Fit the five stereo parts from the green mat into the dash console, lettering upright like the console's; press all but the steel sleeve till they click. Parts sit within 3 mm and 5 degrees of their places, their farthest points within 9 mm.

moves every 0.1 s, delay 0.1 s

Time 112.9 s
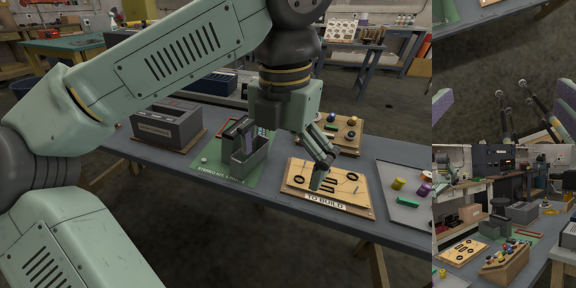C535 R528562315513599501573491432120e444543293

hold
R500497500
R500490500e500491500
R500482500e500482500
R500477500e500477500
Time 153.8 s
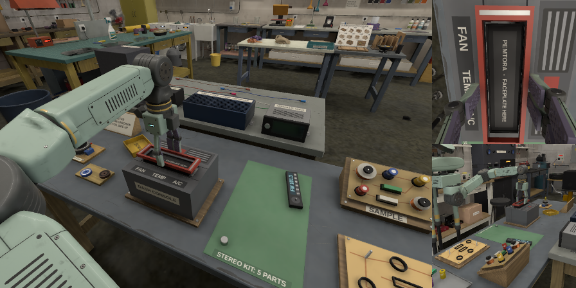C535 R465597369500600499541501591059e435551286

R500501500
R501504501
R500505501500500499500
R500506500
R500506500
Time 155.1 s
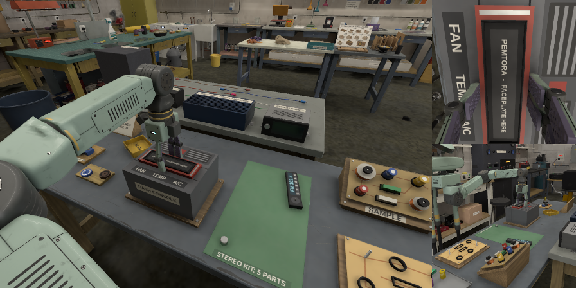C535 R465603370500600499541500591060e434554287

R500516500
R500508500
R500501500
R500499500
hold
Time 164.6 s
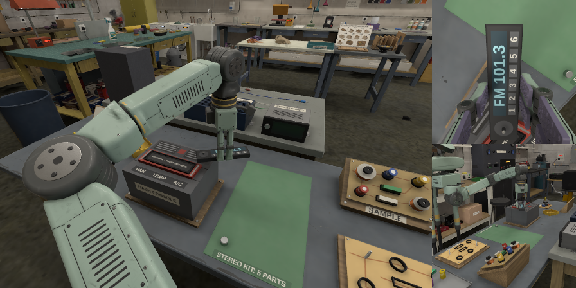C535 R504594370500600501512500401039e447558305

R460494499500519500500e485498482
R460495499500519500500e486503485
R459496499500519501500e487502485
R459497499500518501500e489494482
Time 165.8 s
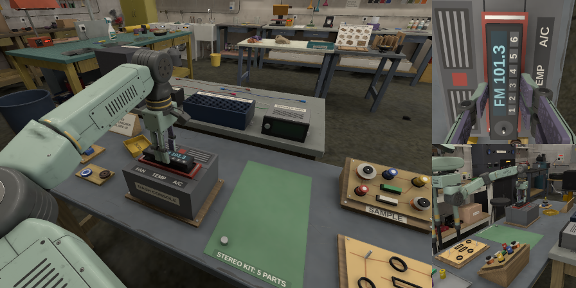C535 R465596370500600500459500409039e433558288

hold
R501502500
R501504500
R500506500
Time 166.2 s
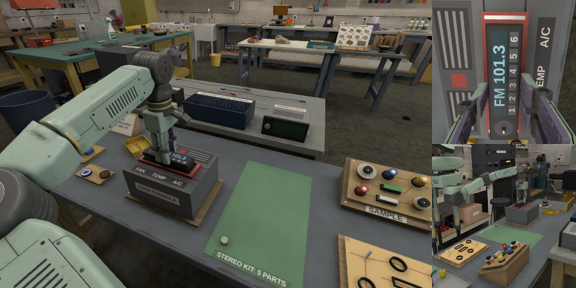C535 R465596370500600500459500409039e433558288

R500506500
R500507500
R500507500
R500509500
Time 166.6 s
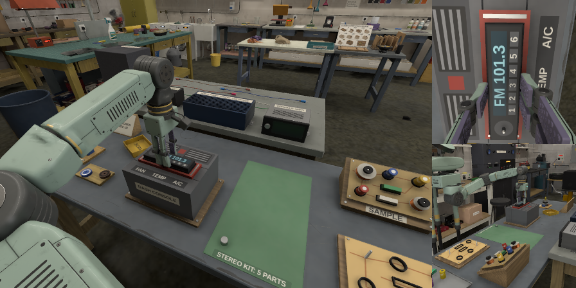C535 R465599370500600500459500409039e433560288

R500513500
R500515500
R500516500
R500517500
R500515500
R500508500
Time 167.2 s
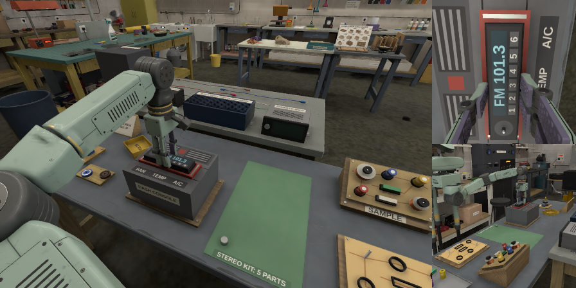C535 R465599370500600500459500409040e433560289

R500501500
R500499500
hold
hold
R500499500500500500510
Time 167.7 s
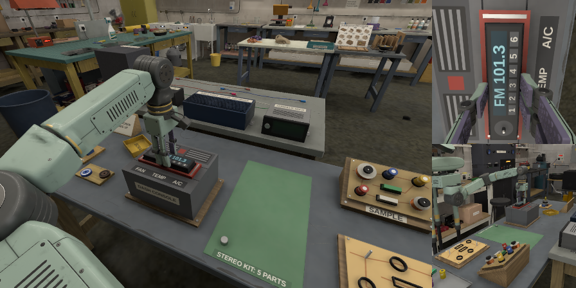C535 R465598369500600500459500409039e433559288

R500499500500500500509
hold
hold
hold
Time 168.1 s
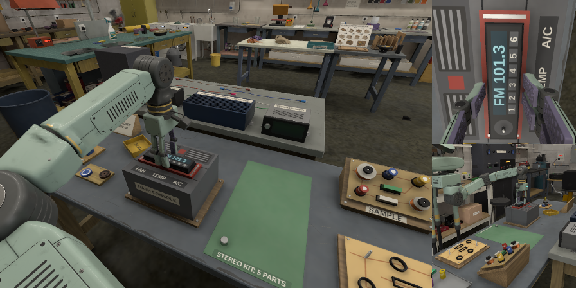C535 R465598369500600500459500409049e433559288

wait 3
R500496500
R500489500
R505483496503500500500
R511481488507500502500
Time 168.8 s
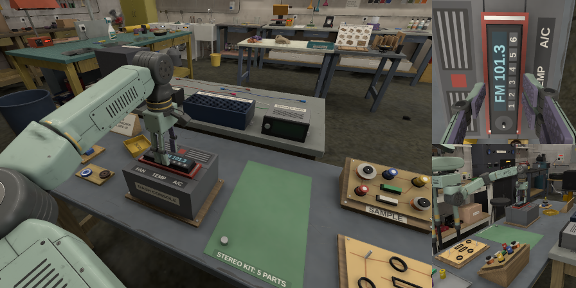C535 R465595369500600500459500409049e433558288

R518485481512500504500
R523492476516500505500
R527499472519500504500
R529503469519500503500
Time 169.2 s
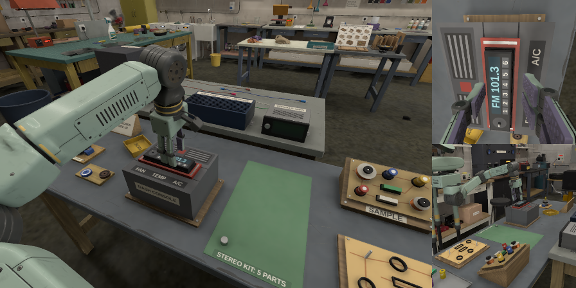C535 R473590361494598520459516410049e429555279

R532506466518501502500
R536509463517501500500
R536511462510501498500
R532514465497501496500
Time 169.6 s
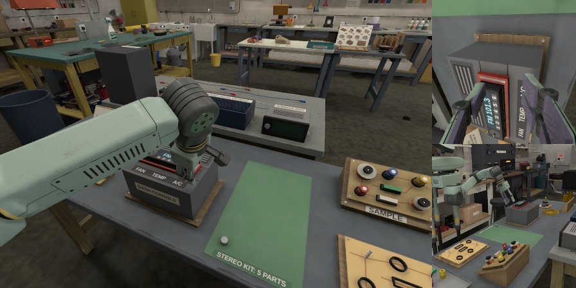C535 R488593346492589545458538418049e424556264

R528517469487501495500
R525519473481501495500
R522524476480500496500
R521532477480500497500
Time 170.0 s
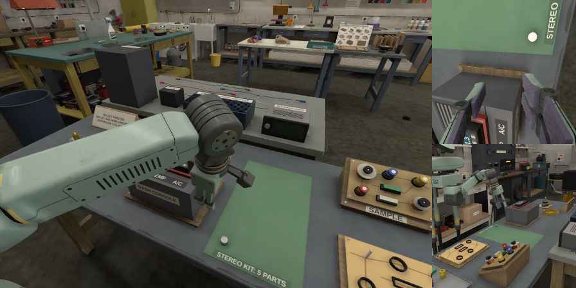C535 R499600333498596528459525412049e425555267

R519538479481500498500
R514542483484500498500
R509539490489500499500
R504532495494500500500
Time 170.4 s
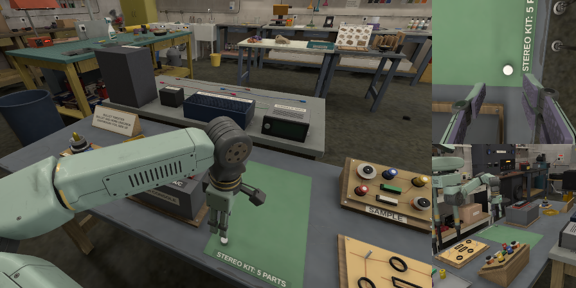C535 R506617325500600504459504409049e427558277

R502523498
R500516499
R500508500
R500503500
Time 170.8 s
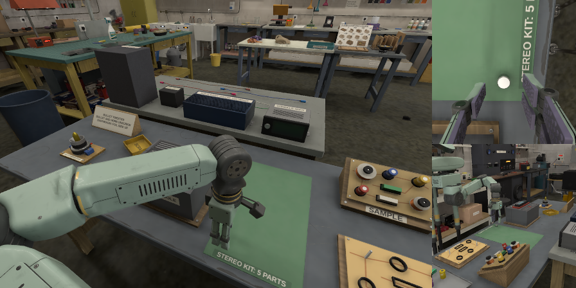C535 R507626324500600500459500409049e427563281

hold
hold
hold
R500506501499500500492
R499513501
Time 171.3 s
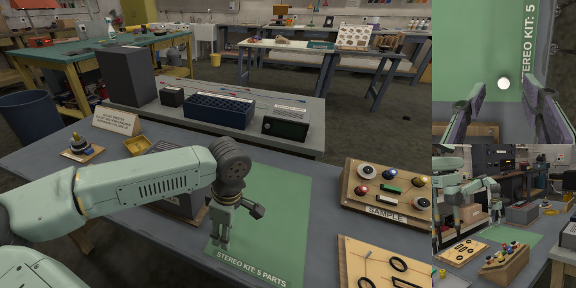C535 R507626324500600500459500409049e427563281

R500516501
R500515500
R500511500
R500507500
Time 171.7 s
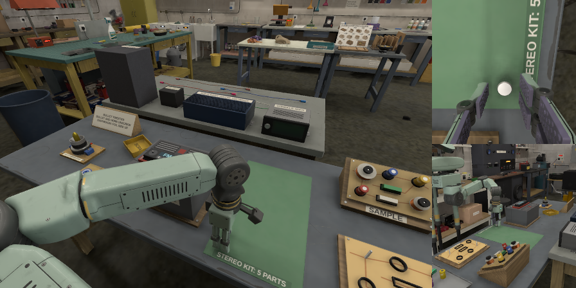C535 R507632324500600499459500409041e427566282

R500503500
hold
hold
R500500500500500500469
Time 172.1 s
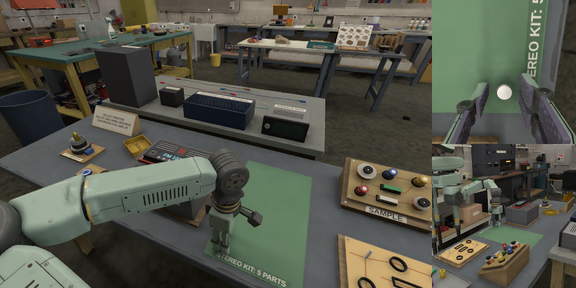C535 R507634324500600500459500409041e427567282

hold
hold
hold
hold
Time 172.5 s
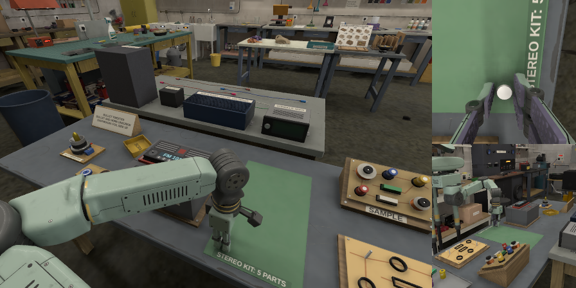C535 R507634324500600500459500409021e427567282

hold
hold
hold
R500499500
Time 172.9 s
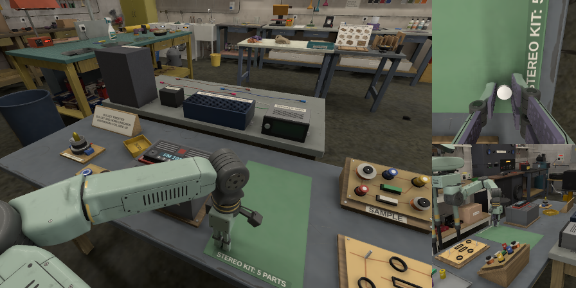C535 R507634324500600500459500409019e427567282

R500493500
R500485500
R499475501
R497466502
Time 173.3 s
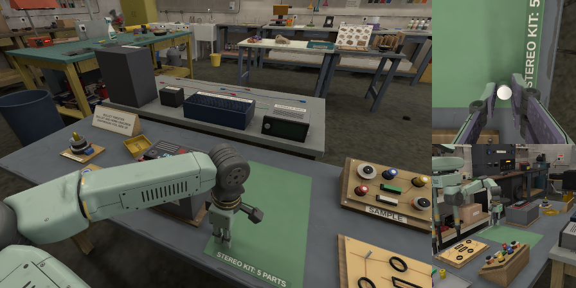C535 R507630324500600500459500409019e427565282

R494457506
R490452509
R485451514
R480455519
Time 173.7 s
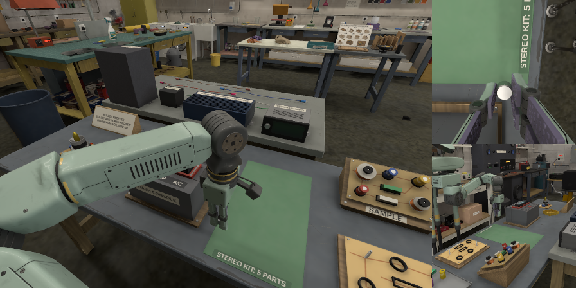C535 R504611327500600500459500409019e428559279

R475462524
R471467527
R467473531
R464478534
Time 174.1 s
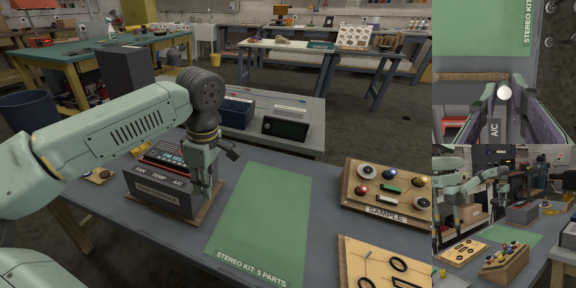C535 R493595338501600499459500409019e429554277

R462485535
R461489536
R461493535
R461494536
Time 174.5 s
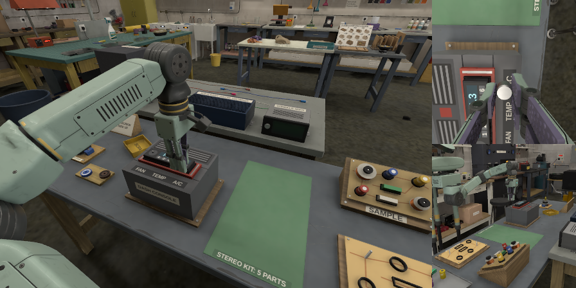C535 R477588352501600499459499409019e430554280

R461495537
R462497536
R465500532
R469503528
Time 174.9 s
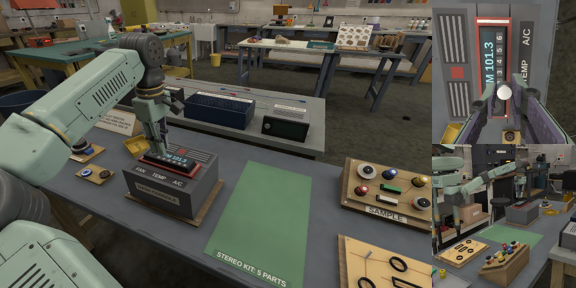C535 R461586367501600499459499409019e433555286

R477508522
R485513514
R493513507
R498510503
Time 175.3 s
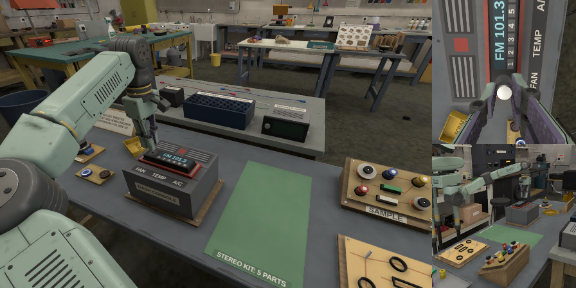C535 R452590375500600499459500409019e436557291

R500506500
R500502500
hold
hold
R500502500
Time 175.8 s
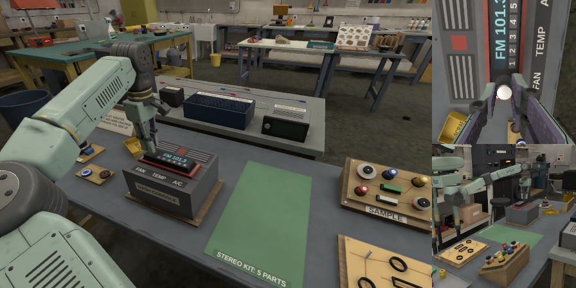C535 R452592376500600500459500409019e435558292

R500504500
R500505500
R500506500
R500506500
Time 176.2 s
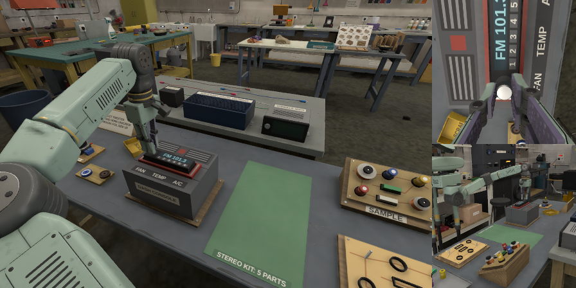C535 R452593376500600500459500409019e435559291

R500506500
R499507500
R499509500
R499511500
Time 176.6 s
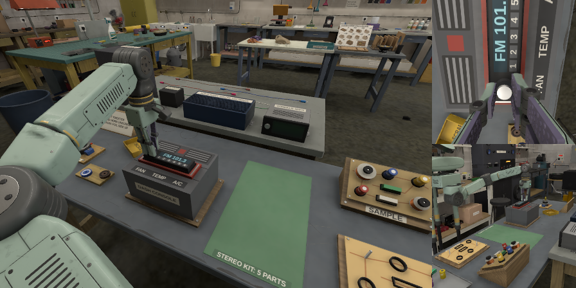C535 R452596376500600500459500409019e434560291

R499514500500500500500
R499515500
R499514500
R499507501
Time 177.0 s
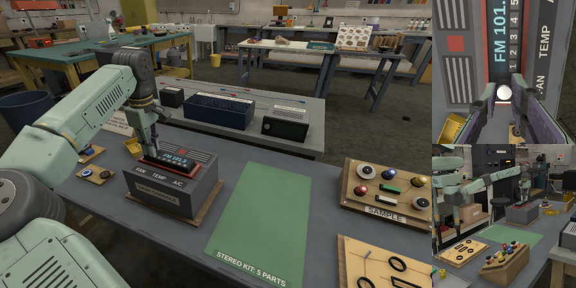C535 R452596376500600501459501409019e433561291

R499500501
R499499500
hold
hold
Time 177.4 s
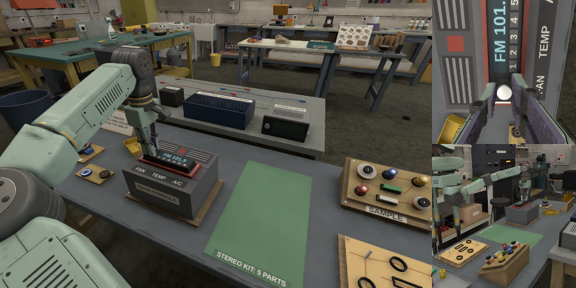C535 R452596375501600501459501409019e434560290

R499499500499500500540
R499499500499500500540
R499499500500500501540
R500499500500500501540
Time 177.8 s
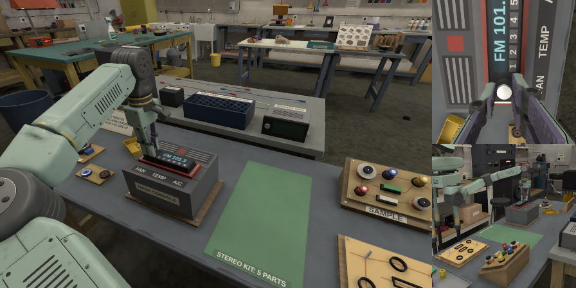C535 R452596375501600500459501409023e434560291

R501499500500500500540
hold
hold
hold
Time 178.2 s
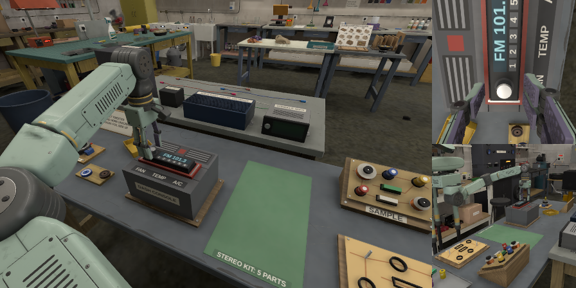C535 R452595376501600500459501409055e434560291

hold
hold
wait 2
R500496500
R500488500
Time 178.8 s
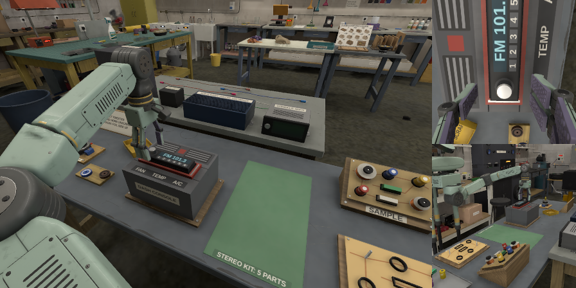C535 R452595376501600500459501409069e434560291

R500480499501500501500
R501475497503500502500
R502475494507500503500
R504477491512500505500
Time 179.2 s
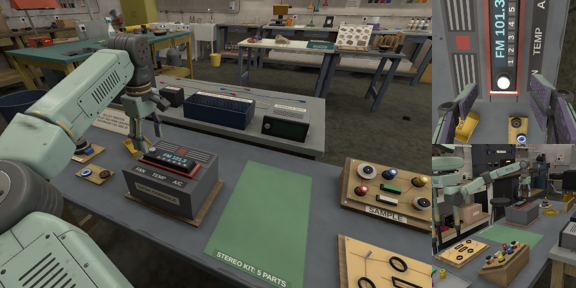C535 R452586375499600504459503409069e435556290

R504479489515500506500e487488467
R505479488516500506500
R505479488516500506500
R505479488516500507500
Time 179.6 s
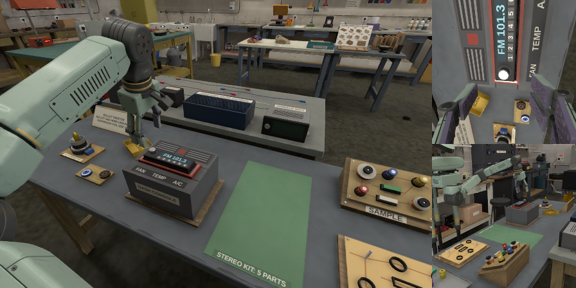C535 R454577370490596526458519411069e430551278

R505480489515500506500
R505482490513500505500
R503486492511500504500
R503488493509500504500
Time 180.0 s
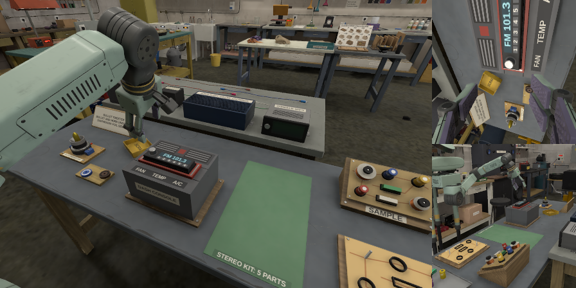C535 R456569365481587545456534417069e427549265

R502491494507500503500
R502493496505500502500
R501496498503500501500
hold
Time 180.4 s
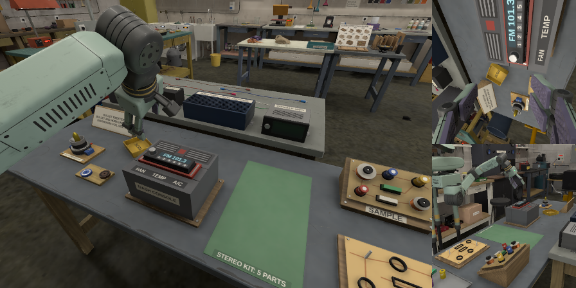C535 R457565363478581554454540420069e425549260

hold
hold
hold
hold
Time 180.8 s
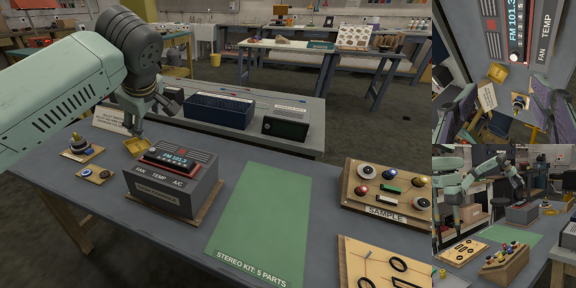C535 R457565363478581554454540421069e425549259

hold
hold
hold
hold
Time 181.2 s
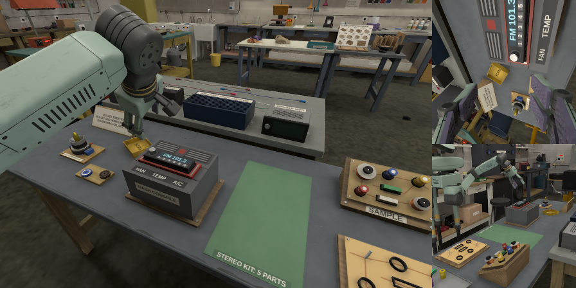C535 R457565363478581554454540421069e425549259

done
